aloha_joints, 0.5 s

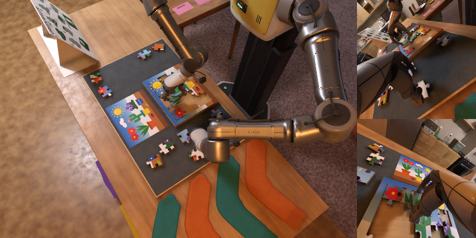R joints 97 19 -108 102 -127 74 -44, 527 37 897, 4 8 -100, 95 -30 1, 26, tips 15 21 123, 17 78 124, 7 49 68, -11 47 60. L joints 60 69 -77 101 120 -50 -71, 562 288 889, 1 -2 -100, 11 99 -1, 30, tips 14 -19 122, 16 -83 124, 7 -47 80, -11 -43 71. Torso joints 786. Base. Camera 883 606 1896, -27 -41 -87, -83 56 0
[1.039, 1.210, -1.338, 1.761, 2.086, -0.881, -1.236, 0.29, 0.014, -0.019, 0.122, 0.016, -0.083, 0.124, 0.007, -0.047, 0.080, -0.011, -0.043, 0.071, 1.685, 0.324, -1.884, 1.783, -2.218, 1.294, -0.762, 0.25, 0.015, 0.021, 0.123, 0.017, 0.078, 0.124, 0.007, 0.049, 0.068, -0.011, 0.047, 0.060, 0.786, 0.000, 0.000, 0.000]

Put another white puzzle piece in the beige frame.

[1.014, 1.168, -1.311, 1.649, 2.119, -0.987, -1.382, 0.29, 0.014, -0.019, 0.122, 0.016, -0.083, 0.124, 0.007, -0.047, 0.079, -0.011, -0.043, 0.071, 1.701, 0.248, -1.875, 1.800, -2.298, 1.209, -0.861, 0.11, 0.016, 0.034, 0.120, 0.019, 0.065, 0.119, 0.007, 0.049, 0.068, -0.011, 0.047, 0.060, 0.786, 0.000, 0.000, 0.000]
